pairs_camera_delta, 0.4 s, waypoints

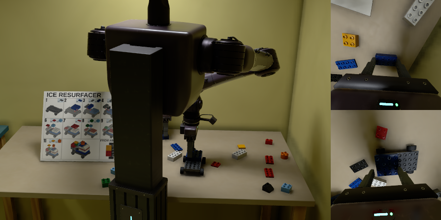R 105 167 1743, 0 93 36, -16 36 -92, 67. L -5 100 2004, 0 93 36, -18 -36 92, 57. Base. Camera 852, 0 -93 -36

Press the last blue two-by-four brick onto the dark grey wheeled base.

R: position x=+14 y=-19 z=-4 grip=-2 | L: position x=+8 y=-11 z=-30 rotation rx=-0.2 ry=+7.9 rz=+3.0 grip=-13
